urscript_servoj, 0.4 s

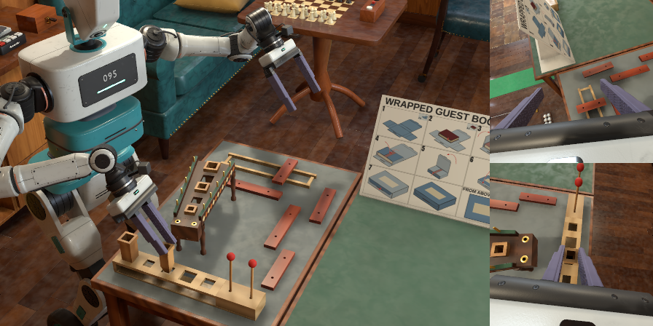R joints 75 56 -71 110 -119 70 41, 576 -225 124, 56 15 -81, 25 -97 0, 30. L joints 55 62 -22 113 -118 99 34, 534 391 251, 61 5 -79, 9 -100 0, 128. Torso joints 294. Base. Camera 1513 -1022 1196, -54 63 -57, 76 64 -1
servoj([1.3003, 0.9732, -1.2461, 1.9262, -2.0715, 1.2294, 0.7115]) # right
rq_move(196) # right
servoj([0.9588, 1.0891, -0.3839, 1.9659, -2.0611, 1.7276, 0.5922]) # left
rq_move(0) # left
set_torso([0.294])
set_base([0.000, 0.000, 0.0000])

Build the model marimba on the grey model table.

servoj([1.4807, 0.9137, -1.2048, 1.9240, -1.9250, 1.3909, 0.7094]) # right
rq_move(212) # right
servoj([0.9644, 1.0871, -0.3847, 1.9628, -2.0601, 1.7316, 0.5905]) # left
set_torso([0.292])
set_base([0.000, 0.000, 0.0004])
